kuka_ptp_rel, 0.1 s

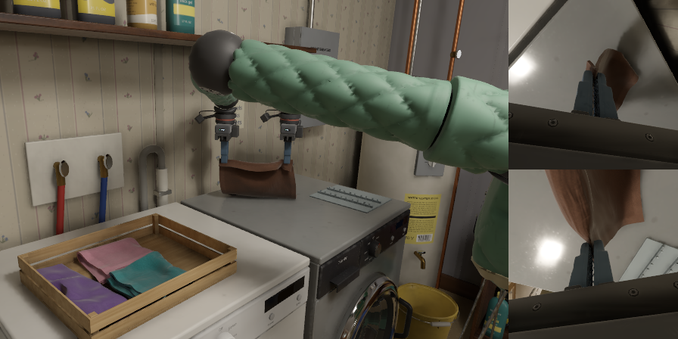R joints 95 32 -94 102 -86 87 -143, 765 -41 162, 0 0 -100, 54 -84 0, 4. L joints 104 25 -111 78 105 -78 86, 927 90 154, 0 -1 -100, 60 -80 1, 4. Torso joints 653. Base. Camera 36 944 449, 64 -72 -26, -74 -67 4

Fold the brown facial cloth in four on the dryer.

R: PTP_REL {A1 0.11, A2 -0.21, A3 0.26, A4 0.48, A5 0.24, A6 0.14, A7 -0.30}
R: GRIP(4.9)
L: PTP_REL {A1 0.45, A2 1.16, A3 -0.01, A4 1.58, A5 -0.24, A6 -0.03, A7 1.23}
L: GRIP(4.8)
